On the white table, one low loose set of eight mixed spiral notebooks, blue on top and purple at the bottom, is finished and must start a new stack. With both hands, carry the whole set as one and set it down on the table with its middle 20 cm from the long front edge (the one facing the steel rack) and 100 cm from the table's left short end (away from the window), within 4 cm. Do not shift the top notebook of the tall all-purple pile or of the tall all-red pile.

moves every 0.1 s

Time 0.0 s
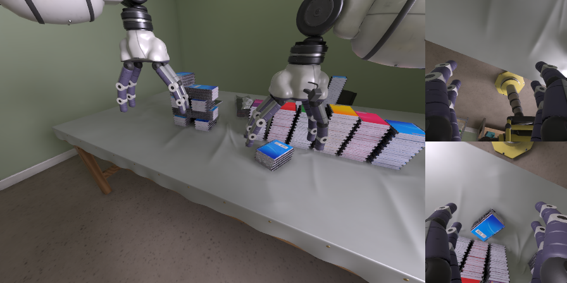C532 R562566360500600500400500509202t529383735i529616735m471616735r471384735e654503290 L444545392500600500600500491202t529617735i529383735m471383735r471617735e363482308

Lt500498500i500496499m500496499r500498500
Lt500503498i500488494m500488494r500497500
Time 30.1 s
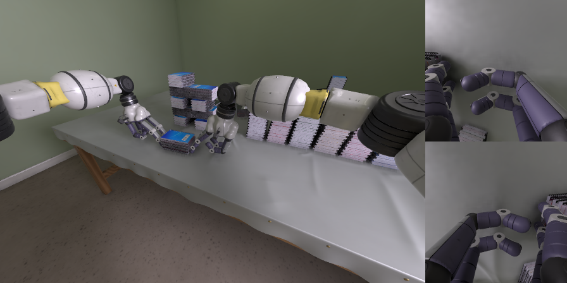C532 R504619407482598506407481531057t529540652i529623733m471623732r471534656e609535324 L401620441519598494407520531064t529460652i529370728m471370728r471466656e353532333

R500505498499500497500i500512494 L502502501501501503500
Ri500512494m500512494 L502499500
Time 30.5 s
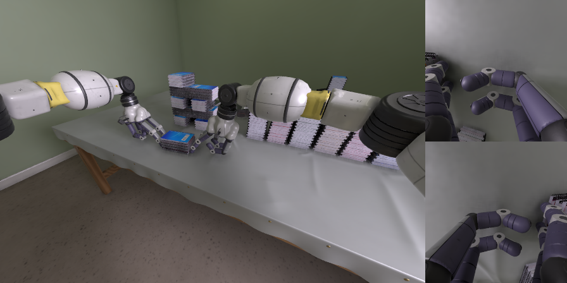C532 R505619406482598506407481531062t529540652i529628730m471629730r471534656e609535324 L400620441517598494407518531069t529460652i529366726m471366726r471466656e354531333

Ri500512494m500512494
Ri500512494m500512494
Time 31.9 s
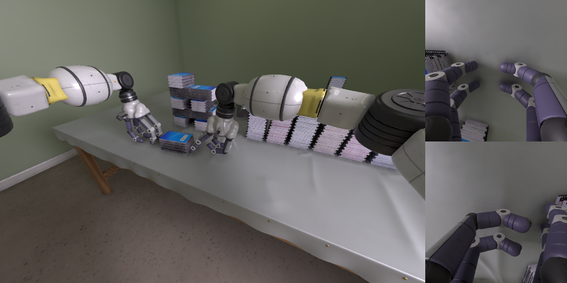C532 R507618405489599504406488532071t529540653i529636726m471637725r471534656e605534325 L399613443515599497407515532063t530534726i529445731m471446731r471532727e355528333

R517487497499500496500t500444566i500487506m500486507r500445561 L481510503500500507500t500571510i500462506m500459506r500590503
R520479496498500495500t500414568i500486506m500485506r500413566e505484494 L479508500500500505500t500580496i500450505m500451504r500594487
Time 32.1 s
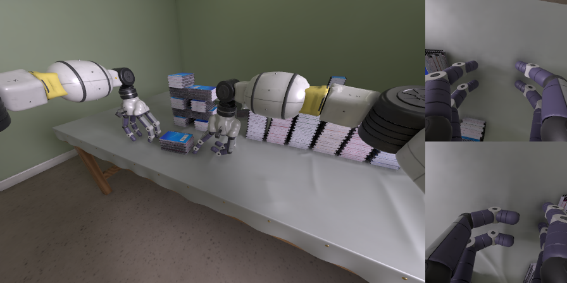C532 R511616404492600504406491532084t530519691i529629730m471630729r471517691e607531324 L395610444507600498405507532120t530577737i529432735m471428736r471586736e356525333

R521470494498500495500t500410544i500489504m500489505r500406544e505478492 L482498495500500502500t500564486i500460501m500464500r500563482
R523463491498500495500t500425518m500493502r500423519e505477492 L486476488501500500500t500536487i500475497m500476497r500506499
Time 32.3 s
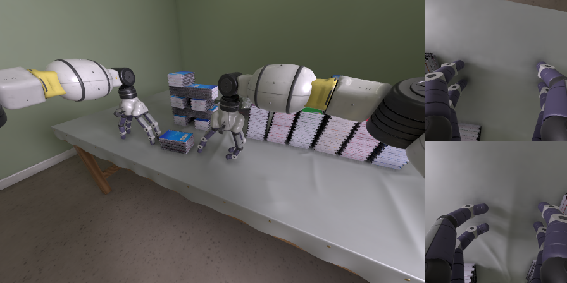C532 R516609401495600502405495532141t530454731i529621733m471621733r471452731e609526321 L392610442503600498405503532202t530629729i529398737m471397737r471642723e356523330

R528461491498500495500t500439505i500496501r500441505e507478491 L492460481501501501500t500505499i500486498m500486498r500478511
R528464491497500495500t500461501i500498501m500497501r500465501e507480491 L496462475501500502500t500485508i500491498r500475512
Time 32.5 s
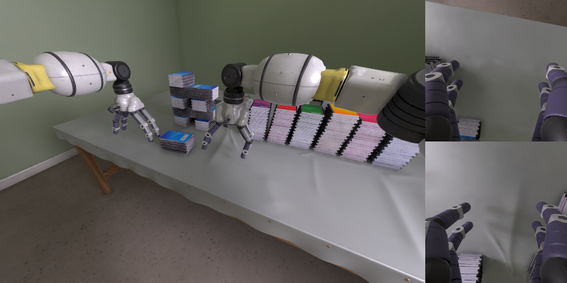C532 R522601400498600502405498532183t530410737i529618734m471618734r471409737e611522320 L390601439502600500405502532202t530639725i529387735m471386735r471631729e351518327

R527472491497500496500t500479499r500478499e509484492 L500472471500500502500t500481509
R528474491498500497500t500488498r500487498e513485491 L501475467t500484506r500494502
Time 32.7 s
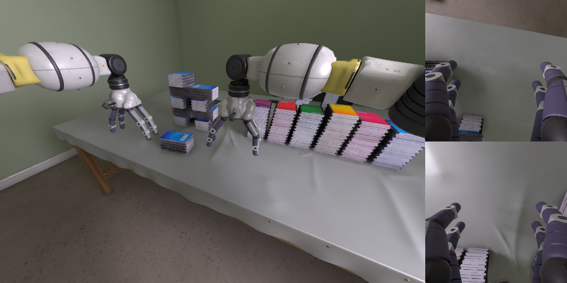C532 R529595398501600500405501532201t530391737i529618734m471617734r471391736e614518317 L389595432500600501405499532202t530625732i529384735m471383735r471619734e347513321

R526479491499500498500t500494498i500499500 L503478469
R524484493t500495499 L503484473
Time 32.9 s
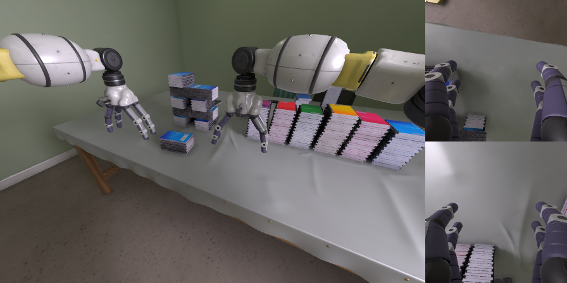C532 R534589396502600500405502532202t530386735i529617734m471617735r471385735e618515315 L390590425499600502405499532202t530618734i529383734m471383735r471617735e342510316

R518489495 L503490479
R511493496 L503494486
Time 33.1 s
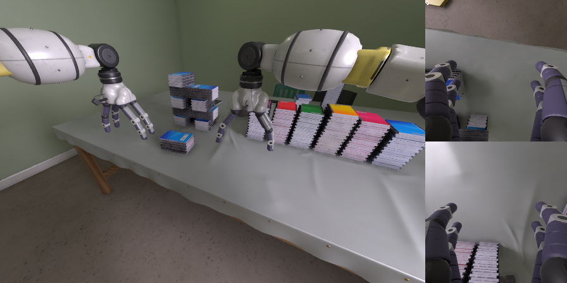C532 R539587394502600500405502532202t530383735i529616734m471617735r471384735e622514314 L391587420500600502405499532202t530617735i529383734m471383735r471617735e339509313

R506497498 L501498493
L500500498
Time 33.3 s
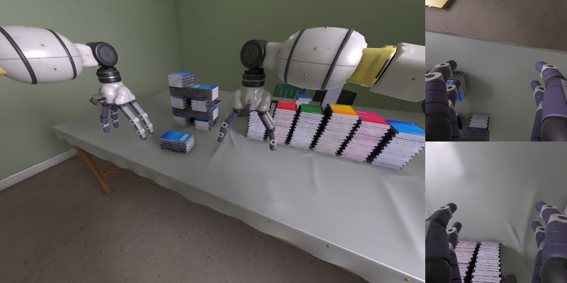C532 R540586394502600500405502532202t530383735i529616734m471617735r471384735e623514313 L391586418500600501405499532202t530617735i529383734m471383735r471617735e338509312

hold
hold
